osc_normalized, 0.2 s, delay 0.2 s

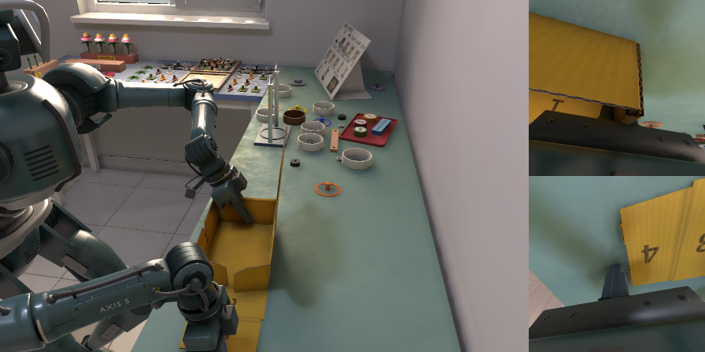R 561 -283 774, 19 2 -98, -9 100 0, 0. L 516 116 783, 51 4 -86, -9 100 0, 9. Base. Camera 722 -722 1415, -16 84 -51, 98 19 0

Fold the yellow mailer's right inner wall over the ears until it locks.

[-0.013, 0.048, 0.007, 0.013, 0.003, 0.001, 0.99, 0.000, 0.000, 0.000, 0.000, 0.000, 0.000, 0.89, 0.000, 0.000, 0.000]
